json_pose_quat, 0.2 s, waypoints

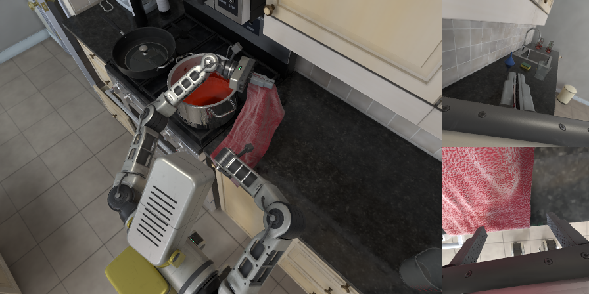R 425 66 980, 32 2 -95, 9 -100 1, 99. L 617 108 1285, 37 -93 -10, -93 -37 1, 2. Camera 68 -254 1996, 33 38 -86, 70 -71 -5
{"right": {"position": [0.425, 0.066, 0.980], "rotation": [0.004, -0.986, -0.045, -0.161], "gripper": 0.099}, "left": {"position": [0.617, 0.108, 1.285], "rotation": [0.379, 0.614, -0.415, 0.554], "gripper": 0.002}}

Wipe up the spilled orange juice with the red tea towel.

{"right": {"position": [0.426, 0.103, 0.964], "rotation": [0.005, -0.987, -0.027, -0.157]}, "left": {"position": [0.617, 0.108, 1.288], "rotation": [0.379, 0.614, -0.414, 0.554], "gripper": 0.000}}
